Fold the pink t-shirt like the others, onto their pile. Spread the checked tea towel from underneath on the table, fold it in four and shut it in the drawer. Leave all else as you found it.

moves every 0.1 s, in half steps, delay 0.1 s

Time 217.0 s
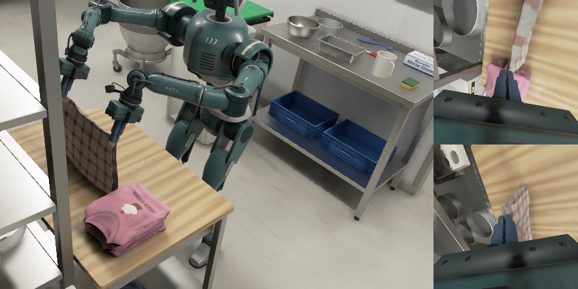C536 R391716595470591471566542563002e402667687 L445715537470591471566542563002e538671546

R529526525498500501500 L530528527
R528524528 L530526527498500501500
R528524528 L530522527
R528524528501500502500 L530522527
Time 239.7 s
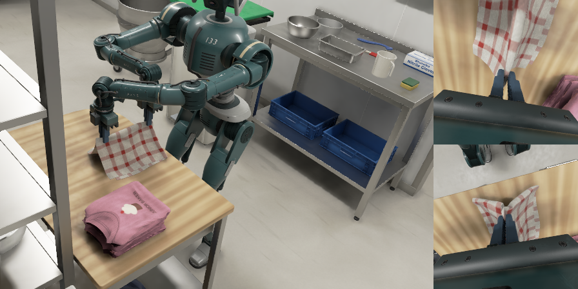C536 R465742610500600500569500427003e413693665 L429741575500600500569500428010e504678565

R502450499 L500448500
R501450502499498498500 L500448500500498500500
R495452504500490500500 L504450494500492500500
R489456506500484500500e489458504 L510456486499484498500
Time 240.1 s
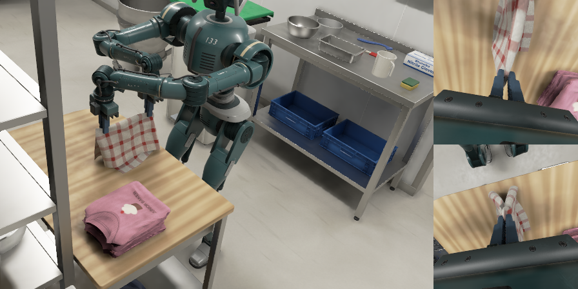C536 R465731611500600500571500430003e413688664 L430730574500600500571500429010e505673564

R488466507502478499500e488450507 L516466479499478498500
R486474508502474499500e489464511 L521476475500474500500
R485484506500472500500e492482512 L523484476500472500500
R482492504500472500500 L523492476500472500500
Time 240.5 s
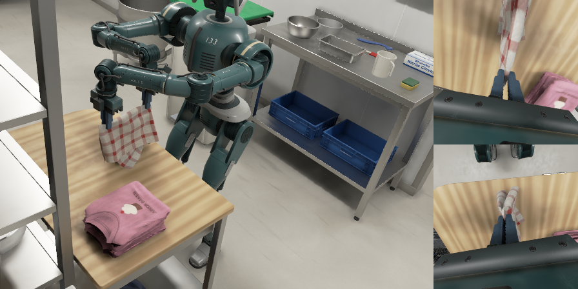C536 R462725612500600500582500443003e410681666 L434724570500600500582500443010e509670561

R482496503500472500500 L524496478500472500500
R480496499500472500500 L526498477500472500500e525494480
R480496499500472500500 L529498476500472500500e529492481
R480498497501472502500 L530498478500472500500e531492480
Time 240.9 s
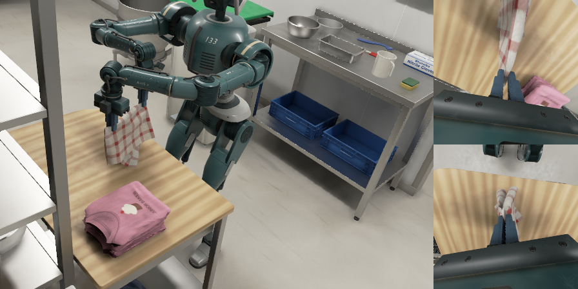C536 R458724612501600500592499461003e409680669 L439723565499600500592500461010e514669556

R482500496501472502500 L529500481499472498500
R481496494500472500500 L529496481500472500500
R481500494500472500500 L529502481502472499500
R482498492500472500500 L527498481500472500500
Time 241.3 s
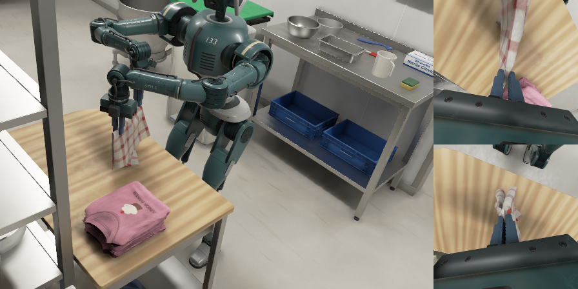C536 R454724611500600500598500481003e408680670 L445723561499600500598501481010e521669553

R483498489500472500500 L527498481499472498500
R483500489500472500500 L528498483499472498500
R482500487501472502500 L528500483500472500500
R484500485501472502500 L529500485500472500500
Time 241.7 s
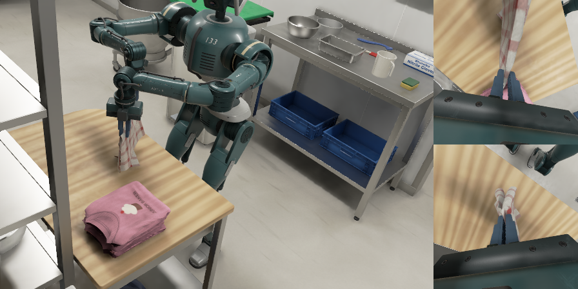C536 R450724608500600500600500502003e408679670 L451723558500600500600500502010e526669550

R483500483500472500500 L529500487500472500500
R480500482500472500500 L527500488499472498500
R480500482500472500500 L528500489499472498500
R481500479501472502500 L531500491500472500500
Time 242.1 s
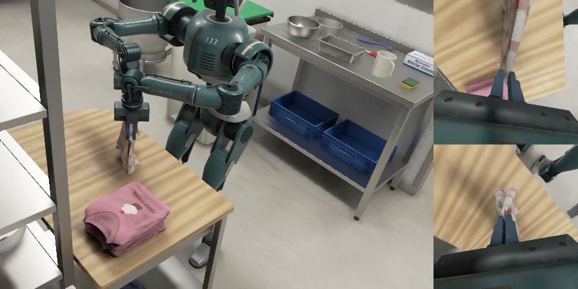C536 R446724604501600500597499522003e408679669 L457723555500600500597500522010e532669547

R481500477501472502500 L531500491500472500500e531492491
R481500477500472500500 L529500491500472500500
R479500478500472500500 L527498492499472498500
R478500476500472500500 L528500494499472498500
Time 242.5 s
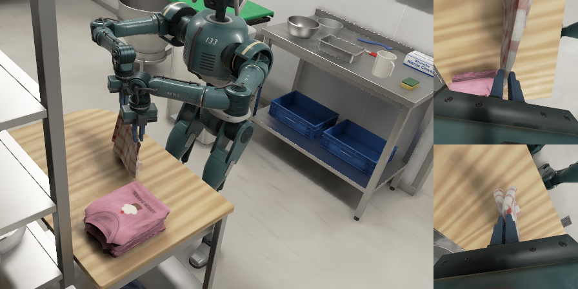C536 R442724599501600500591499542003e410679667 L463723554500600500591500542010e538668546

R480500475501472502500 L526500495500472500500
R481500473499472503500 L526500495500472500500
R481502471499472503500 L524502495499472498500
R481502471500474500500 L522504496499474498500
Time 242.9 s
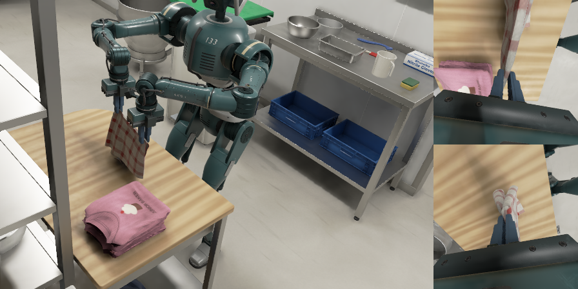C536 R438724593500600500580500560003e411678663 L468723553500600500580500560010e543669544

R485502476500478500500 L518504497500478500500
R489502481501484502500 L515502499500484500500
R494502489501492502500
hold
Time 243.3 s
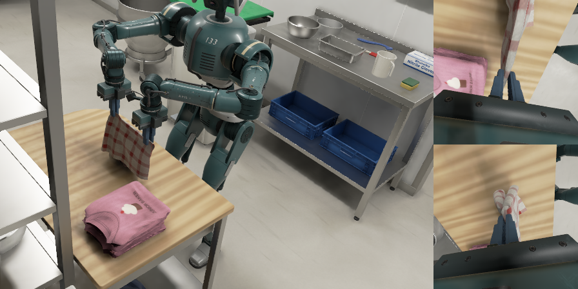C536 R436725589501600500572499569003e413678660 L471724553499600500572501569010e546669544

hold
hold
R496500501501500502500
hold
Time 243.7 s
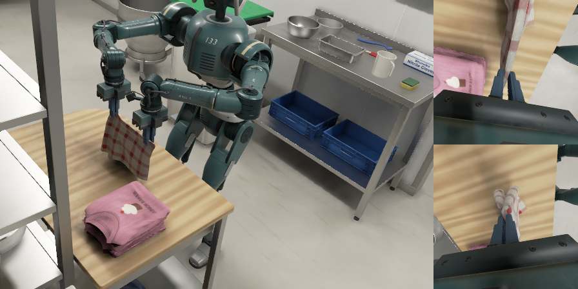C536 R436725589501600500572500569003e413678660 L471724553499600500572500569010e546669544

hold
R499500503
hold
hold
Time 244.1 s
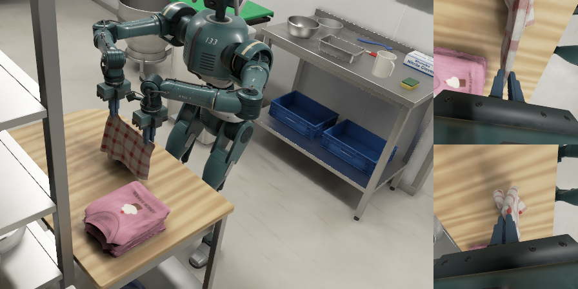C536 R436725589500600500572500570003e413678660 L471724553499600500572500569010e546669544

hold
hold
R506500504500508500500 L500500494499506498500
R515500507500516500500 L495500487500514500500
R527500509500524500500e500496500 L491500482500524500500
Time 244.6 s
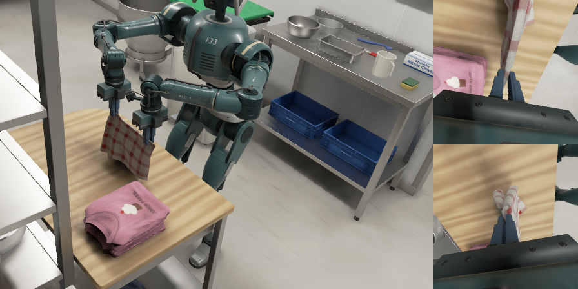C536 R437725589501600500574500567003e413678661 L471724552500600500574500567010e546669544

R534500511500530500500e502496495 L487498477500530500500
R540500509502534499500e504500494 L485498478500534500500
R541500508502534499500e505500492 L483500478500534500500
R541498506500534500500e505500492 L484500480500534500500
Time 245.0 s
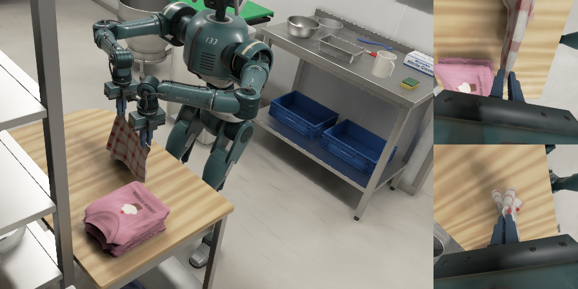C536 R445725591501600500587499550003e414678659 L468723548500600500587500550010e543669545

R541498506500534500500 L485500482500534500500e484496504
R540498504500534500500 L483498483498534501500
R541500502502532499500 L485498484498532501500
R540502500502532499500 L486500486498532501500
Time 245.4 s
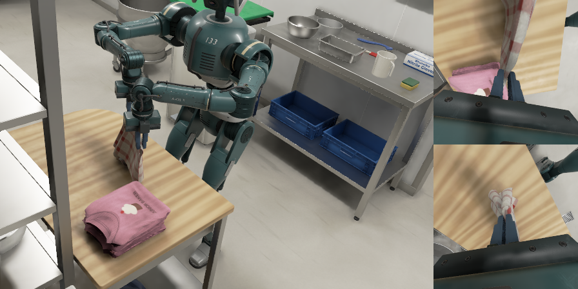C536 R453724592500600500596500527003e416678657 L465723544500600500596500527010e540669545

R537500497500534500500 L486500486501532502500
R537500497499534498500 L489500487500534500500
R537500495499534498500 L490500491500534500500
R538500492500532500500 L491500493498532501500
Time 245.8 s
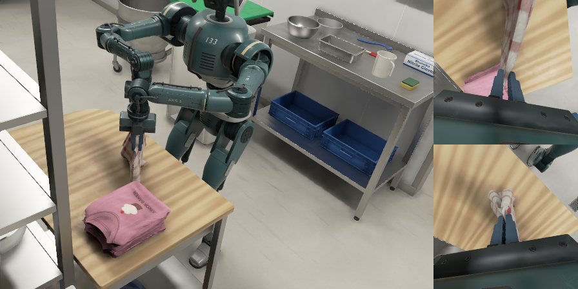C536 R461724592500600500600500503003e419678653 L462723541500600500600500503010e537670546

R537500490500532500500 L491500493498532501500
R536500488500532500500 L490500495500532500500
R536502487500532500500 L488502496500532500500
R537502486500534500500 L487502499500532500500
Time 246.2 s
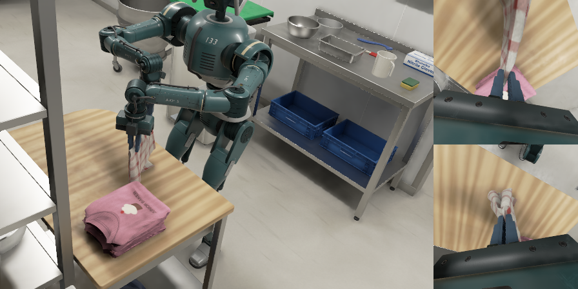C536 R469724590500600500598500480003e423679648 L460723540500600500598500480010e535670547

R539502485500534500500 L487502500501534502500e491496504
R539502483499532498500 L486502503501532502500
R538504481499532498500 L484502504500532500500
R537504480500532500500 L485502506500532500500
